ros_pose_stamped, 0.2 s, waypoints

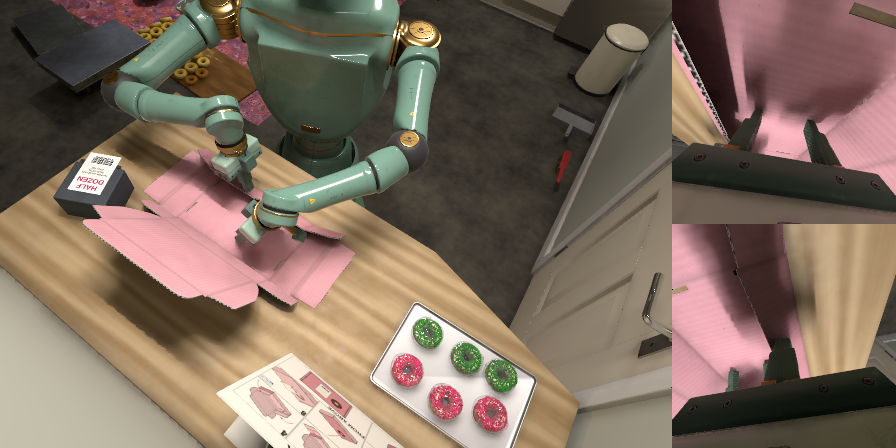R 450 -98 46, 9 19 -98, -91 42 0, 0. L 553 -66 18, -19 -45 -87, 92 -39 0, 58. Base. Camera 1021 161 873, -53 -2 -85, -18 98 8
right_pose: {position: {x: 0.4501, y: -0.0979, z: 0.0463}, orientation: {x: -0.538, y: 0.837, z: 0.056, w: 0.088}}
right_gripper: {position: 0.0000}
left_pose: {position: {x: 0.5532, y: -0.0662, z: 0.0180}, orientation: {x: 0.806, y: 0.535, z: -0.209, w: 0.140}}
left_gripper: {position: 0.0585}
base: {forward: 0.0000, left: 0.0000, turn_left: 0.000}

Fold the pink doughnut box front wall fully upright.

right_pose: {position: {x: 0.3991, y: -0.0787, z: 0.0725}, orientation: {x: -0.540, y: 0.835, z: 0.056, w: 0.084}}
left_pose: {position: {x: 0.5517, y: -0.0657, z: 0.0082}, orientation: {x: 0.809, y: 0.534, z: -0.206, w: 0.136}}
left_gripper: {position: 0.0597}
base: {forward: 0.0001, left: -0.0001, turn_left: -0.001}
